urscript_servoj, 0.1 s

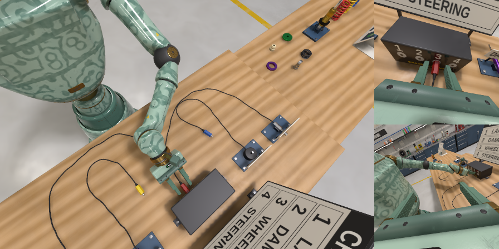R joints 23 49 14 113 -88 109 -72, 381 -261 332, 6 97 -25, 98 -9 -15, 110. L joints 62 19 -74 73 24 -68 -88, 683 120 59, 82 5 -57, 6 -100 0, 38. Torso joints 358. Base. Camera 709 83 724, -28 26 -92, 60 80 4
servoj([0.4007, 0.8509, 0.2482, 1.9721, -1.5363, 1.8957, -1.2607]) # right
rq_move(0) # right
servoj([1.0744, 0.3294, -1.2843, 1.2748, 0.4189, -1.1858, -1.5361]) # left
rq_move(166) # left
set_torso([0.358])
set_base([0.000, 0.000, 0.0000])

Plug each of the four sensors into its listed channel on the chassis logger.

servoj([0.3991, 0.8507, 0.2482, 1.9715, -1.5367, 1.8958, -1.2625]) # right
servoj([1.0500, 0.3826, -1.2681, 1.4641, 0.4558, -1.3520, -1.4623]) # left
